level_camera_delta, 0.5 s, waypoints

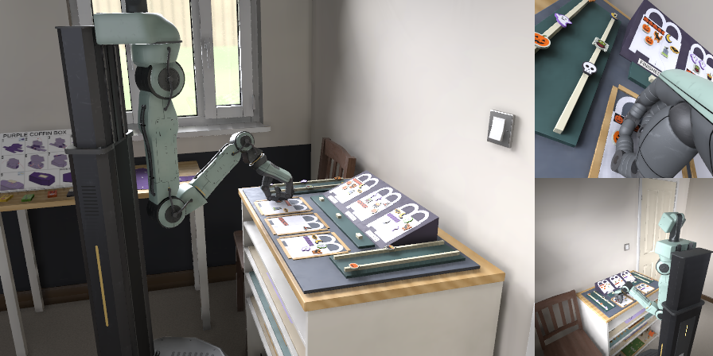R 30 608 1648, 1 100 0, 100 -1 4, 0, tips 22 46 128, 25 63 130, 8 53 89, -13 48 80. Base. Camera 619, -1 30 95, 100 2 0

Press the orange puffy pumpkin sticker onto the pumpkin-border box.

R499496500500500500500t500502499i500498499m500500497r500500497 B500500500
